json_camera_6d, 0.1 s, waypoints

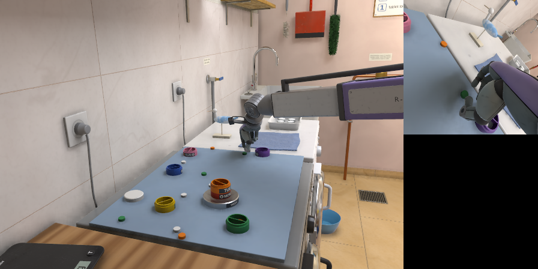R 172 63 1276, 4 96 29, -7 -29 96, 8, tips 17 28 104, 18 67 105, 6 37 87, -9 32 78, -18 32 71. Base. Camera 1307, -4 -96 -28
{"arm": {"position": [0.172, 0.063, 1.276], "rotation": [-0.996, 0.064, -0.058, -0.074, -0.286, 0.955], "gripper": 0.008, "thumb": [0.017, 0.028, 0.104], "index": [0.018, 0.067, 0.105], "middle": [0.006, 0.037, 0.087], "ring": [-0.009, 0.032, 0.078], "little": [-0.018, 0.032, 0.071]}, "base": [0.000, 0.000, 0.000]}

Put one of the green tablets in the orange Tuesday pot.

{"arm": {"position": [0.171, 0.065, 1.277], "rotation": [-0.996, 0.064, -0.058, -0.074, -0.286, 0.955], "gripper": 0.008, "thumb": [0.017, 0.028, 0.104], "index": [0.017, 0.067, 0.105], "middle": [0.006, 0.037, 0.087], "ring": [-0.009, 0.031, 0.077], "little": [-0.017, 0.033, 0.071]}, "base": [0.001, 0.000, 0.000]}
